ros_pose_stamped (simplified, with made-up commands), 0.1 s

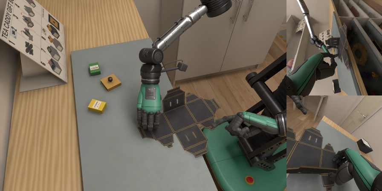R 573 2 35, 1 2 -100, 30 96 2, 38, tips 15 25 123, 21 78 125, 4 78 125, -12 78 122, -28 81 110. L 398 178 104, 76 21 -62, -35 93 -13, 0, tips 33 -78 94, 29 -109 121, 5 -40 64, -10 -37 59, -22 -37 55. Base. Camera 715 456 742, -14 -62 -77, -97 25 -2
right_pose: {position: {x: 0.5733, y: 0.0017, z: 0.0353}, orientation: {x: 0.150, y: 0.989, z: 0.009, w: 0.002}}
right_gripper: {position: 0.0381}
right_thumb: {thumb_x: 0.0153, thumb_y: 0.0250, thumb_z: 0.1230}
right_index: {index_x: 0.0210, index_y: 0.0777, index_z: 0.1251}
right_middle: {middle_x: 0.0042, middle_y: 0.0785, middle_z: 0.1250}
right_ring: {ring_x: -0.0124, ring_y: 0.0783, ring_z: 0.1215}
right_little: {little_x: -0.0279, little_y: 0.0808, little_z: 0.1097}
left_pose: {position: {x: 0.3983, y: 0.1782, z: 0.1036}, orientation: {x: -0.190, y: 0.880, z: 0.023, w: 0.435}}
left_gripper: {position: 0.0000}
left_thumb: {thumb_x: 0.0327, thumb_y: -0.0782, thumb_z: 0.0943}
left_index: {index_x: 0.0287, index_y: -0.1094, index_z: 0.1209}
left_middle: {middle_x: 0.0055, middle_y: -0.0399, middle_z: 0.0638}
left_ring: {ring_x: -0.0102, ring_y: -0.0373, ring_z: 0.0589}
left_little: {little_x: -0.0223, little_y: -0.0372, little_z: 0.0550}
base: {forward: 0.0000, left: 0.0000, turn_left: 0.000}

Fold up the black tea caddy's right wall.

right_pose: {position: {x: 0.5720, y: -0.0018, z: 0.0249}, orientation: {x: 0.150, y: 0.989, z: 0.005, w: 0.000}}
right_gripper: {position: 0.0583}
right_thumb: {thumb_x: 0.0153, thumb_y: 0.0080, thumb_z: 0.1240}
right_index: {index_x: 0.0212, index_y: 0.0818, index_z: 0.1249}
right_middle: {middle_x: 0.0041, middle_y: 0.0815, middle_z: 0.1250}
right_ring: {ring_x: -0.0123, ring_y: 0.0785, ring_z: 0.1215}
right_little: {little_x: -0.0278, little_y: 0.0811, little_z: 0.1097}
left_pose: {position: {x: 0.3995, y: 0.1777, z: 0.1031}, orientation: {x: -0.190, y: 0.880, z: 0.023, w: 0.434}}
left_thumb: {thumb_x: 0.0330, thumb_y: -0.0783, thumb_z: 0.0940}
left_index: {index_x: 0.0287, index_y: -0.1094, index_z: 0.1208}
left_middle: {middle_x: 0.0055, middle_y: -0.0404, middle_z: 0.0644}
left_ring: {ring_x: -0.0102, ring_y: -0.0374, ring_z: 0.0588}
left_little: {little_x: -0.0217, little_y: -0.0376, little_z: 0.0544}
base: {forward: 0.0001, left: -0.0001, turn_left: 0.000}
